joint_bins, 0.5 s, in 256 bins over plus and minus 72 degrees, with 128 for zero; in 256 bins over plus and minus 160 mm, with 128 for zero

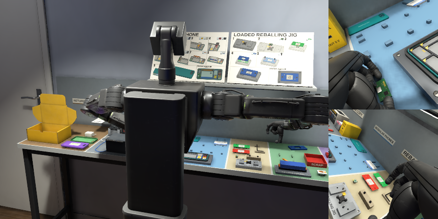R joints 70 107 -90 109 148 -38 -66, 384 -421 171, 14 30 -94, 81 51 29, 39, tips 13 4 96, 13 75 97, 5 37 62, -8 34 56, -18 33 50. L joints 66 52 -110 119 10 -43 107, 430 105 -1, -3 -37 -93, -100 9 0, 21, tips 13 -16 90, 14 -63 91, 5 -37 62, -8 -34 56, -17 -33 50. Torso joints 770. Base. Camera -1007 -287 667, 93 26 -26, 27 -96 0

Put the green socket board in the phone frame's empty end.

128 128 128 128 128 128 128 124 128 128 128 128 128 128 128 128 128 128 128 128 128 128 128 128 128 128 128 128 128 128 50 127 129 127 128 129 127 128 128 128 128 128 127 128 128 128 128 128 128 128
